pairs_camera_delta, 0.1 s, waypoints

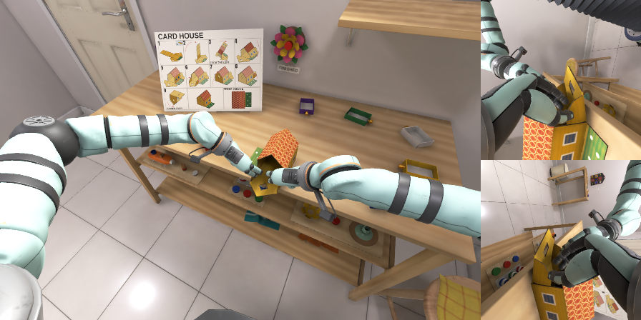R 110 56 584, 10 15 98, -98 -17 13, 13, tips 13 26 104, 17 52 105, 3 52 105. L 36 30 625, 48 30 83, -67 -49 56, 12, tips 12 -27 105, 17 -52 105, 4 -52 105. Base. Camera 547, -5 -65 -76

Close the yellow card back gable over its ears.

R: position x=+0 y=+13 z=-23 rotation rx=+4.6 ry=+2.7 rz=+1.1 grip=-1 thumb thumb_x=+0 thumb_y=+0 thumb_z=+0 index index_x=+0 index_y=+0 index_z=+0 middle middle_x=+0 middle_y=+0 middle_z=+0 | L: position x=-8 y=-4 z=-16 rotation rx=+0.2 ry=+0.2 rz=-0.1 grip=+1 thumb thumb_x=+0 thumb_y=+0 thumb_z=+0 index index_x=+0 index_y=+0 index_z=+0 middle middle_x=+0 middle_y=+0 middle_z=-1 | base forward=+0 left=+0 turn_left=+0.0
